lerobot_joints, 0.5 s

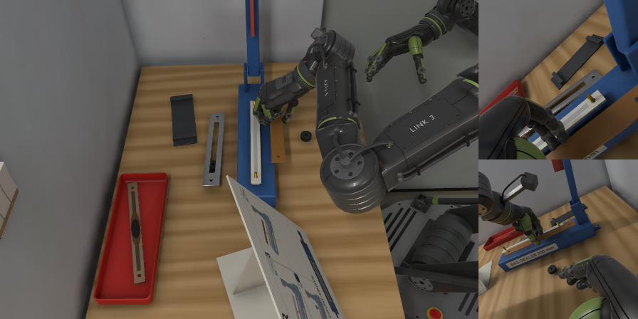R joints 1 15 -33 135 43 -68 54, 276 78 133, -34 81 -47, 94 34 -10, 96, tips 15 -12 123, 21 106 124, 4 106 125, -13 107 122, -28 104 102. L joints 46 60 -56 123 30 -98 86, 447 317 88, 0 6 -100, -80 -60 -3, 25, tips 15 -24 124, 24 -65 125, 6 -64 126, -10 -41 56, -22 -42 51. Torso joints 434. Base. Camera 25 915 839, 42 -47 -78, -78 -63 -5
{"right_j1.pos": 1.5, "right_j2.pos": 15.0, "right_j3.pos": -33.3, "right_j4.pos": 135.1, "right_j5.pos": 43.0, "right_j6.pos": -67.8, "right_j7.pos": 53.5, "right_grip.pos": 100, "right_thumb_x.pos": 15.0, "right_thumb_y.pos": -12.0, "right_thumb_z.pos": 123.1, "right_index_x.pos": 21.1, "right_index_y.pos": 105.7, "right_index_z.pos": 124.2, "right_middle_x.pos": 4.0, "right_middle_y.pos": 106.3, "right_middle_z.pos": 125.3, "right_ring_x.pos": -12.5, "right_ring_y.pos": 106.7, "right_ring_z.pos": 121.6, "right_little_x.pos": -28.1, "right_little_y.pos": 104.4, "right_little_z.pos": 102.2, "left_j1.pos": 45.6, "left_j2.pos": 59.5, "left_j3.pos": -56.2, "left_j4.pos": 122.7, "left_j5.pos": 29.7, "left_j6.pos": -98.2, "left_j7.pos": 86.2, "left_grip.pos": 27, "left_thumb_x.pos": 15.2, "left_thumb_y.pos": -24.3, "left_thumb_z.pos": 124.2, "left_index_x.pos": 23.8, "left_index_y.pos": -65.2, "left_index_z.pos": 125.1, "left_middle_x.pos": 6.3, "left_middle_y.pos": -64.4, "left_middle_z.pos": 125.9, "left_ring_x.pos": -9.9, "left_ring_y.pos": -41.4, "left_ring_z.pos": 56.4, "left_little_x.pos": -21.9, "left_little_y.pos": -42.0, "left_little_z.pos": 50.7, "t1.pos": 433.6, "forward.pos": 0.0, "left.pos": 0.0, "turn_left.pos": 0.0}

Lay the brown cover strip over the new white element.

{"right_j1.pos": 1.4, "right_j2.pos": 15.1, "right_j3.pos": -33.2, "right_j4.pos": 135.1, "right_j5.pos": 43.1, "right_j6.pos": -67.8, "right_j7.pos": 53.5, "right_grip.pos": 100, "right_thumb_x.pos": 14.9, "right_thumb_y.pos": -12.0, "right_thumb_z.pos": 123.1, "right_index_x.pos": 21.1, "right_index_y.pos": 105.6, "right_index_z.pos": 124.3, "right_middle_x.pos": 3.9, "right_middle_y.pos": 106.3, "right_middle_z.pos": 125.3, "right_ring_x.pos": -12.6, "right_ring_y.pos": 106.7, "right_ring_z.pos": 121.6, "right_little_x.pos": -28.2, "right_little_y.pos": 104.3, "right_little_z.pos": 102.2, "left_j1.pos": 43.5, "left_j2.pos": 68.7, "left_j3.pos": -52.2, "left_j4.pos": 118.6, "left_j5.pos": 33.8, "left_j6.pos": -86.8, "left_j7.pos": 80.4, "left_grip.pos": 11, "left_thumb_x.pos": 16.0, "left_thumb_y.pos": -37.8, "left_thumb_z.pos": 121.1, "left_index_x.pos": 23.1, "left_index_y.pos": -61.1, "left_index_z.pos": 123.7, "left_middle_x.pos": 5.6, "left_middle_y.pos": -56.8, "left_middle_z.pos": 123.3, "left_ring_x.pos": -10.0, "left_ring_y.pos": -42.5, "left_ring_z.pos": 55.9, "left_little_x.pos": -21.3, "left_little_y.pos": -41.3, "left_little_z.pos": 50.9, "t1.pos": 433.5, "forward.pos": -0.1, "left.pos": -0.1, "turn_left.pos": 0.0}
